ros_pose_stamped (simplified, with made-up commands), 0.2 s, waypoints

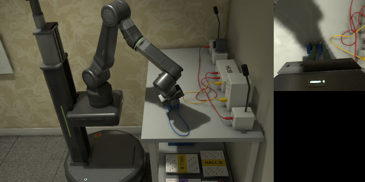R 484 -202 27, 21 50 -84, 89 26 38, 21. Base. Camera 451 -1299 843, -11 83 -55, 99 7 -9
pose: {position: {x: 0.4840, y: -0.2020, z: 0.0273}, orientation: {x: -0.539, y: -0.793, z: -0.279, w: 0.055}}
gripper: {position: 0.0212}
base: {forward: 0.0000, left: 0.0000, turn_left: 0.000}

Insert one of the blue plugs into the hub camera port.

pose: {position: {x: 0.4892, y: -0.1997, z: 0.0217}, orientation: {x: -0.541, y: -0.792, z: -0.277, w: 0.057}}
gripper: {position: 0.0205}
